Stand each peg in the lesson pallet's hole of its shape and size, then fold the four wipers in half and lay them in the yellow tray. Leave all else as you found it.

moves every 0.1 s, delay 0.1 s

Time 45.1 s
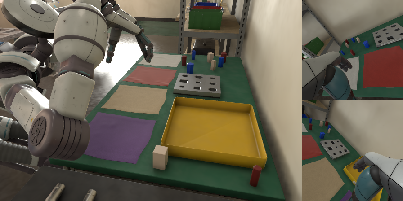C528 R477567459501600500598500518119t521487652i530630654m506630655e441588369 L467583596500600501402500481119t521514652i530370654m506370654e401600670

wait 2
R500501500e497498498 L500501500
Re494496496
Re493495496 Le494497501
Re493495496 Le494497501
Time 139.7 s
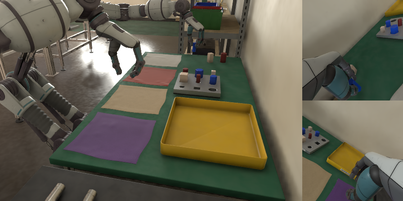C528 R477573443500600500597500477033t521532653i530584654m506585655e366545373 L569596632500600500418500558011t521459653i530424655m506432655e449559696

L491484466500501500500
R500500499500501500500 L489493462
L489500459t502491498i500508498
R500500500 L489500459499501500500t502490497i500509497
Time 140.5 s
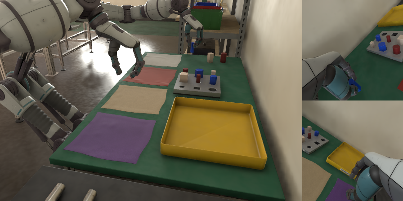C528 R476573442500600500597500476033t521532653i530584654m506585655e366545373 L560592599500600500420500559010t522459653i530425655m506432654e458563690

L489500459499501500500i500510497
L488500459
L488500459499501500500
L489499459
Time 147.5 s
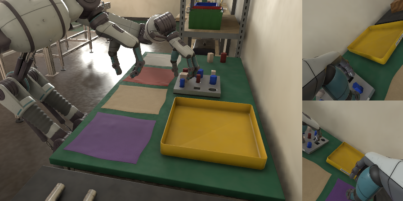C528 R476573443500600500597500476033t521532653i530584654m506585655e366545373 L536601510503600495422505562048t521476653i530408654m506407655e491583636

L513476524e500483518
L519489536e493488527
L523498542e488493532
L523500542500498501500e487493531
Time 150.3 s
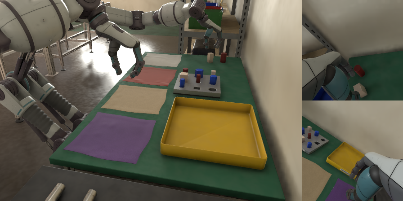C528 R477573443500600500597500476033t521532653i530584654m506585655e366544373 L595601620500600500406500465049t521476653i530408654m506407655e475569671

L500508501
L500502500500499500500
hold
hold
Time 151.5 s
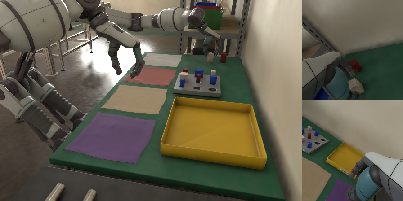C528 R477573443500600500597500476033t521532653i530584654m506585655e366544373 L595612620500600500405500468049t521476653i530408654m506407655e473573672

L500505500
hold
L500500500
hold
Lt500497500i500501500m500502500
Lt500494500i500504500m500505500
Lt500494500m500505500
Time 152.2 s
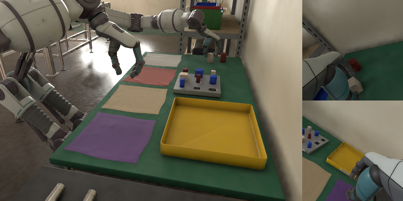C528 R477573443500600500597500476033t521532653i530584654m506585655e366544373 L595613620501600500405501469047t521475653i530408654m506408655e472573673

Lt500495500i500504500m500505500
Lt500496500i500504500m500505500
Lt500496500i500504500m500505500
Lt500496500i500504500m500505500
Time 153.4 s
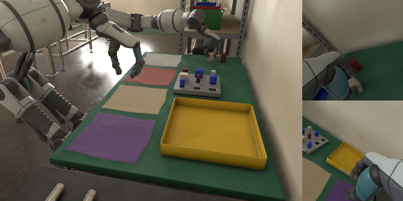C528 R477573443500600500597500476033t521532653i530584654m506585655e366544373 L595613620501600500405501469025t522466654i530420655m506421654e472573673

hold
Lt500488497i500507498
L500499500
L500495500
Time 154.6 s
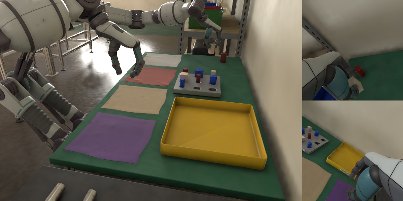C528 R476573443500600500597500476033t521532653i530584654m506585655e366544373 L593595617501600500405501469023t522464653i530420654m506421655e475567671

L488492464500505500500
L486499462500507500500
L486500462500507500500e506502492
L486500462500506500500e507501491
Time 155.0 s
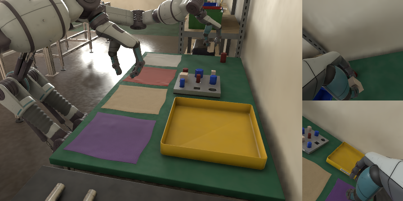C528 R477573443500600500597500476033t521532653i530584654m506585655e366544373 L588592602501600500403501476023t522464653i530420654m506421655e478568668

L486500461500506500500e508502489
L486500461500507500500m500507497
L486499462500507500500
L486500462500506501500
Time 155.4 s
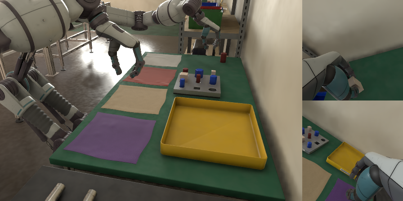C528 R477573443500600500597500476033t521532653i530584654m506585655e367544373 L582592586501600500401501486023t522464653i530420654m506421655e481570663

L486500461500506501500
L487500461500507500500e509502486
L486500462500507500500
L486499462500506500500
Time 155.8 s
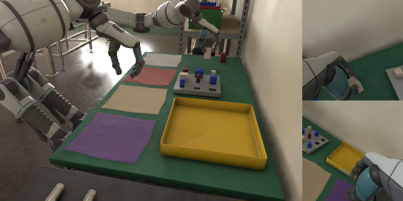C528 R477573443500600500597500476033t521532653i530584654m506585655e367545373 L577592570501600501400501495023t522464653i530420654m506421654e485571657

L486499461500506500500
L486500462500507500500
L486500461500507500500e509502482
L486500462500506500500e509501481
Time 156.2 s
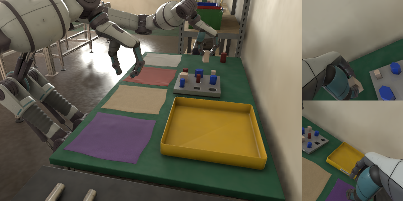C528 R477573443500600500597500476033t521532653i530584654m506585655e367545373 L571592554501600501400501504023t522464653i530420654m506421654e489573649

L486500462500506500500e510502478
L486500462500507500500e509504478
L486500461500507500500e509503478
L486499461499506500500e509502477
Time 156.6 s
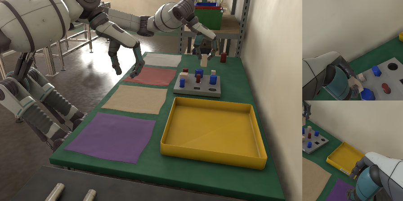C528 R477573443500600500597500476033t521532653i530584654m506585655e367544373 L565592538502600501401501514023t522464653i530420654m506421654e493574639

L486499461499506500500t499489498e508503477
L486500462500507500500e508502476
L486500462500507500500e508501474
L486501462500506500500e507502474
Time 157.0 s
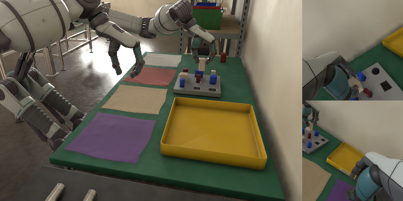C528 R477573443500600500597500476033t521532653i530584654m506585655e367545373 L559592522502600501403502523023t522464654i530420654m506421654e496575629

L487502463500506499500e506503474
L488510468e504505478
L491518475
L495523486
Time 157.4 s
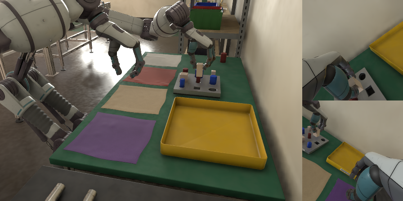C528 R476573442500600500597500476033t521532653i530584654m506585655e367545373 L554595507503600501404502529023t521464654i530420654m506421654e498577619

L498523494
L499519499
L499513500
L500506500
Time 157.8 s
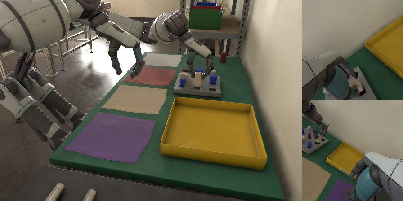C528 R477573443500600500597500476033t521532653i530584654m506585655e367545373 L553603505502600501404502529023t521464654i530420654m506421654e497581619

L500502500
hold
hold
L501501500501500502500
L502501500502500504500
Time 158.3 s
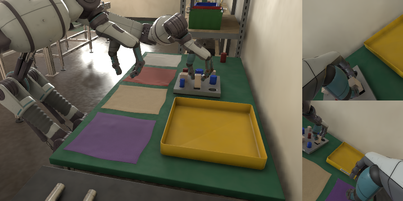C528 R477573443500600500597500476033t521532653i530584654m506585655e367545373 L553604505502600501404502529023t521464654i530420654m506421654e497581619

L502502500502499504500
L501503500
L500504500
L500504500
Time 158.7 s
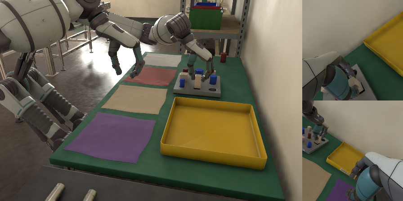C528 R477573442500600500597500476033t521532653i530584654m506585655e367545373 L553606505498600503404497528023t521464654i530420654m506421654e497581617

L500504500
L500504500
L500504500
L500505500
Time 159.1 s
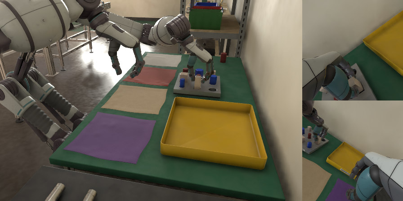C528 R477573443500600500597500476033t521532653i530584654m506585655e367545373 L553607505498600503404497528023t521464654i530420654m506421654e497582617

L500505500
L500506500
L500505500
L500505500
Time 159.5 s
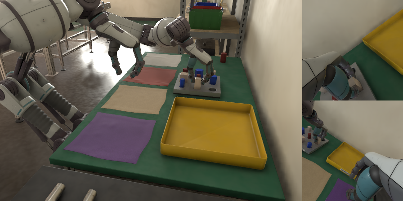C528 R477573443500600500597500476033t521532653i530584654m506585655e366545373 L553610505498600503404497528023t521464654i530420654m506421654e496583617

L500504500
L500504500
hold
L500501500
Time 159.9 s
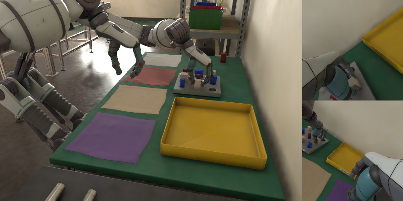C528 R477573443500600500597500476033t521532653i530584654m506585655e366545373 L553611505498600503404497528023t521464654i530420654m506421654e496584617

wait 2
Lt500494499i500503500m500503499
Lt501500500i500500501m500501500
Lt500501500i500499500m500499500
hold
Lt500501500i500499499m500499500
Li500498500m500498500
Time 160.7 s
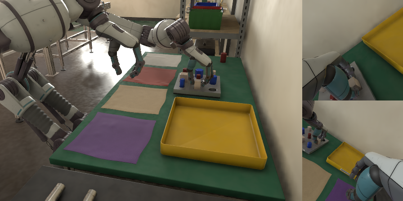C528 R477573443500600500597500476033t521532653i530584654m506585655e366545373 L553611505498600503404497528027t522467654i530419654m506420654e496584618

Lt500505500i500495500m500494500
Lt500508499i500491500m500491500
Lt500506499i500493500
hold
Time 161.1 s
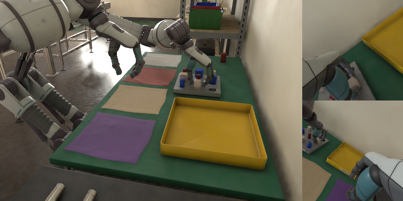C528 R477573443500600500597500476033t521532653i530584654m506585655e366545373 L553611505498600503404497528041t522473653i530411654m505412654e496584618

Li500500501
hold
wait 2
L500494500t500503500i500496499m500496500e502494501
L500488500t500507500i500493499m500493500
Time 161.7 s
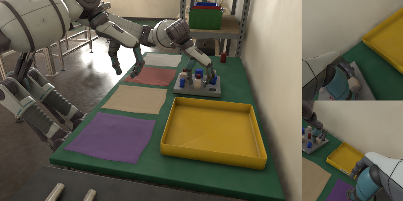C528 R477573443500600500597500476033t521532653i530584654m506585655e366545373 L553611505498600503404497528043t522474653i530411655m505410654e496583618

L500479500t500508500i500491500m500492500
L500474501
L503468505
L507468512
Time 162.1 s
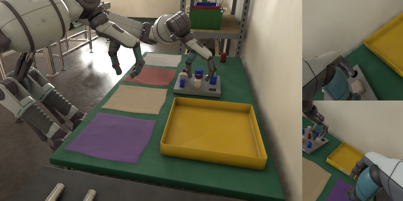C528 R476573442500600500597500476033t521532653i530584654m506585655e366544373 L554600506498600503404498528059t521481653i530402655m505402654e498579617

L513477526e502484517
L520489537e497489529
L524498544
L524500544
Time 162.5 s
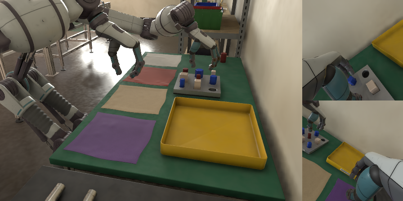C528 R476573443500600500597500476033t521532653i530584654m506585655e366544373 L561594519498600503404497528059t522482653i530402655m505402654e497574627

L523501543500499499500
L523501543500499499500e490497531
L523502544e490495530
L524501545499499500500e490495528
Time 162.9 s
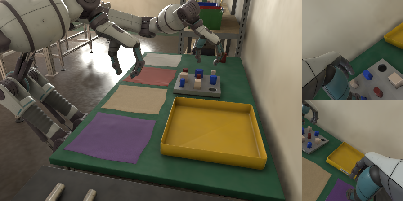C528 R476573442500600500597500476033t521532653i530584654m506585655e366544373 L571595537499600503404498528059t522482653i530402655m505402654e493573639

L524501544
L524502543
L523501543
L523500544500499499500
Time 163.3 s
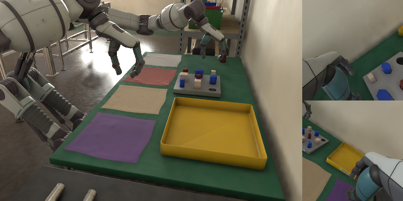C528 R477573443500600500597500476033t521532653i530584654m506585655e366545373 L581595556499600502404498527059t522482653i530402655m505402654e489572649

L523501544e491494520
L523502543499499499500e492493518
L524501544
L524500543
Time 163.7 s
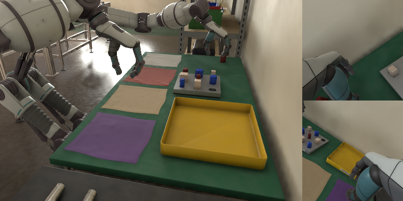C528 R476573443500600500597500476033t521532653i530584654m506585655e366544373 L591595574499600501403499526059t522482653i530402655m505402654e486570656

L523501543
L523502543500499500500
L523501544
L523501544500499499500e497493508
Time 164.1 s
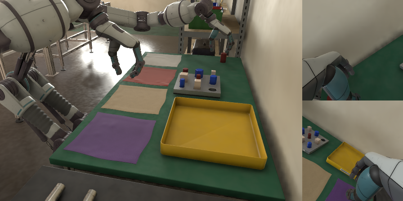C528 R477573443500600500597500476033t521532653i530584654m506585655e366544373 L600596592499600501403499525059t522482653i530402655m505402654e484568660

L523501543e497492507
L523501543500499499500
L522501540499499499500
L520503537
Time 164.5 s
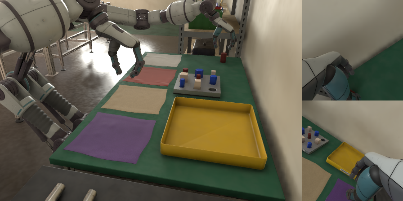C528 R476573443500600500597500476033t521532653i530584654m506585655e366544373 L610596610499600500403499524059t522482653i530402655m505402654e484566661

L516507530
L512512522
L506515511
L502514504
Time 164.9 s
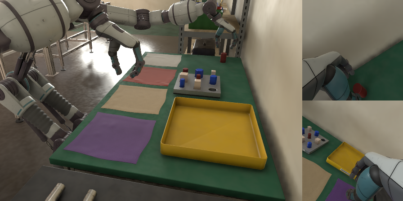C528 R477573443500600500597500476033t521532653i530584654m506585655e366544373 L615600620500600500403500524059t522482653i530402655m505402654e484566660

L500509500
hold
hold
hold
hold
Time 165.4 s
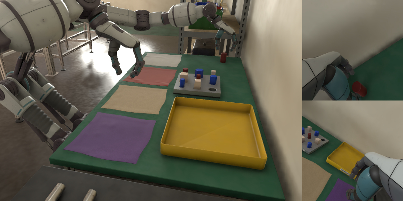C528 R476573443500600500597500476033t521532653i530584654m506585655e366544373 L615603620500600500403500524059t522482653i530402655m505402654e484567660

L500503500
L501507500
L501512500
L501515500
L501517501e498504501
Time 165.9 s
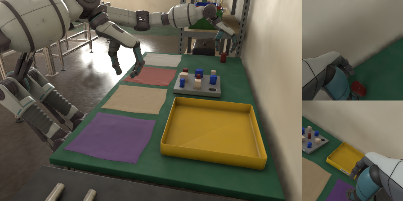C528 R476573443500600500597500476033t521532653i530584654m506585655e366544373 L615606620500600500403500524059t522482653i530402655m505402654e484569660

L501516501
L500513501
L500509500
L500505500
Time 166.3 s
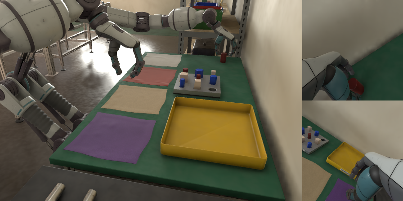C528 R477573443500600500597500476033t521532653i530584654m506585655e367545373 L616612620500600500403500524059t522482653i530402655m505402654e483571660

hold
hold
hold
Lt500496500i500504500m500504500
Lt500494500i500505500m500505500
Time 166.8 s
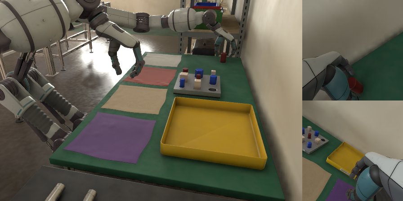C528 R477573443500600500597500476033t521532653i530584654m506585655e367545373 L616613620500600500403500524058t522481653i530402655m505403654e483571660

Li500505500m500505500
Lt500496500i500506500m500505500
Lt500497500i500506500m500505500
Lt500497500i500506500m500505500
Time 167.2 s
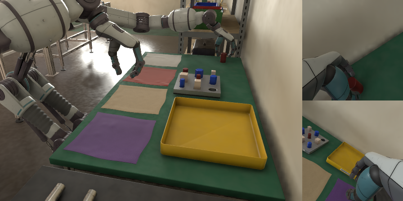C528 R477573443500600500597500476033t521532653i530584654m506585655e367545373 L616613620500600500403500524045t522475653i530410655m505410654e483571660

Lt500497500i500506500m500505500
Lt500497500i500506500m500505500
Lt500497500i500506500m500505500
Lt500496500i500506500m500505500
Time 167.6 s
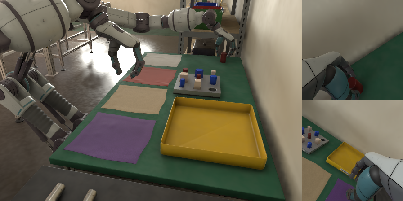C528 R477573443500600500597500476033t521532653i530584654m506585655e367545373 L616613620500600500403500524035t522472653i530417655m506416654e483571660

Li500507500m500505500
Lt499501500i500501499m500505500
Li500500499m500505500
Lm500505500
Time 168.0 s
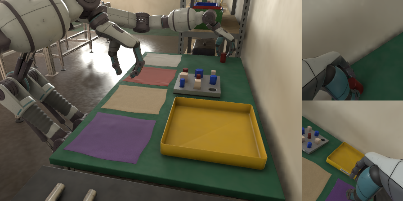C528 R477573443500600500597500476033t521532653i530584654m506585655e367545373 L616613620500600500403500524032t521473653i530419655m506422655e483571660

Lm500505500
Lt500495499i500503499m500500499
Lt501491499i500504499m500500499
Li500504499
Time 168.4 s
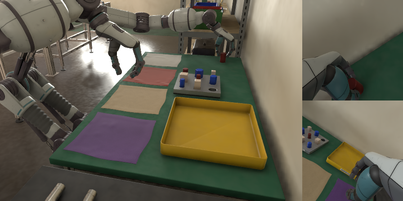C528 R477573443500600500597500476033t521532653i530584654m506585655e367545373 L616613620500600500403500524030t521471653i530420654m505422654e483571660

Lt501492499i500504499m501502499
L500497500i500505499m501503499
L500492500t500493499
L500486500
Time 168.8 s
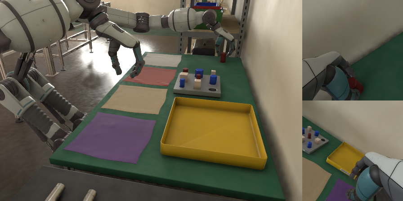C528 R477573443500600500597500476033t521532653i530584654m506585655e367545373 L616612620500600500403500524029t522470653i530420654m506422654e483570660

L500480500
L500473500t500492499
L500467499t501491498i500506498
L498466493t501489498m500504499
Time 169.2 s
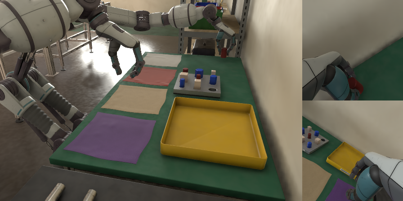C528 R477573443500600500597500476033t521532653i530584654m506585655e367545373 L616602620500600500403500524029t521470653i530420654m506422654e484567660

L494468483i499507498m500504498e503487500
L490478472500502500500
L487488465501504500500
L485498461500506501500
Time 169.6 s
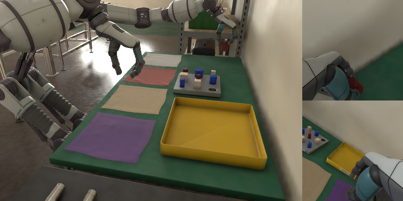C528 R476573443500600500597500476033t521532653i530584654m506585655e366544373 L612592610501600501404501527028t522470653i530420654m506423654e485564660

L485500460500506501500
L486500461500506501500
L486499461500507501500e504501493
L485499460500507501500
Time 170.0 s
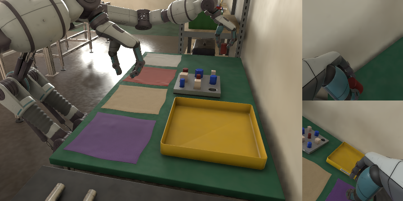C528 R477573443500600500597500476033t521532653i530584654m506585655e367545373 L606592593500600501406500535028t522470653i529420654m506423654e487566657

L485499460500506500500
L485500460500506500500
L485500461500507501500
L485500460499507501500
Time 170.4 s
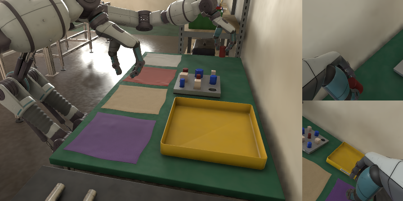C528 R477573443500600500597500476033t521532653i530584654m506585655e367545373 L599592576500600501410499544028t522470653i529420654m506423654e489567653

L486500460499506501500e507501487
L486499461500506501500
L485498460500507500500
L484500460500507500500
